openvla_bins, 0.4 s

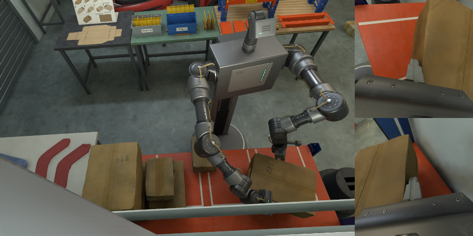R 505 446 1061, 82 39 43, -20 89 -42, 0. L 597 240 1189, 39 73 56, -42 68 -60, 0. Base. Camera 1318, -6 -54 -84

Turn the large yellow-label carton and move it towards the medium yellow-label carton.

125 101 126 128 128 128 0 127 100 127 128 128 128 0 128 128 128
